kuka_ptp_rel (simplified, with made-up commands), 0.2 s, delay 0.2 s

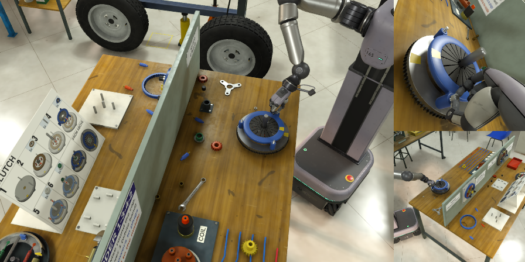R joints 119 52 30 123 35 52 -72, 474 -193 78, 4 -1 -100, 98 -20 4, 3, tips 14 27 90, 15 47 92, 5 37 52, -8 35 47. Torso joints 798. Base. Camera 1463 281 1244, -46 -43 -78, -69 73 0

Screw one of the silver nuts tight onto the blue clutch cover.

PTP_REL {A1 -4.24, A2 -5.28, A3 5.43, A4 -8.37, A5 14.33, A6 9.40, A7 13.32}
GRIP(0.0)
SET_index({index_x 0.0, index_y -0.8, index_z -1.2})
SET_ring({ring_x -1.0, ring_y 0.9, ring_z -1.0})
